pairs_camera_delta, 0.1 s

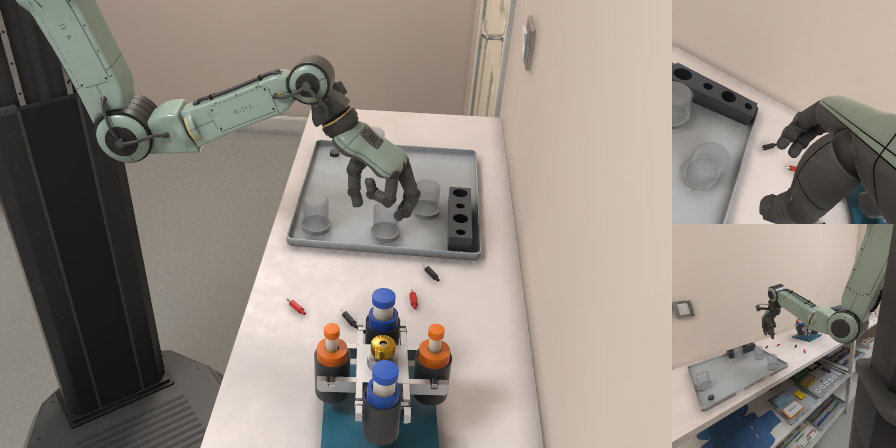R 79 -37 1335, -1 82 58, 93 22 -30, 63, tips 19 15 149, 31 97 150, 8 97 150, -13 48 80. Base. Camera 883, 0 -81 -58

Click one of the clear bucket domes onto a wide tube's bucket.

position x=+11 y=-17 z=+46 rotation rx=+0.5 ry=-4.1 rz=-2.9 grip=+1 thumb thumb_x=+0 thumb_y=+0 thumb_z=+0 index index_x=+0 index_y=+0 index_z=+0 middle middle_x=+0 middle_y=+0 middle_z=+0 ring ring_x=+0 ring_y=+0 ring_z=+0
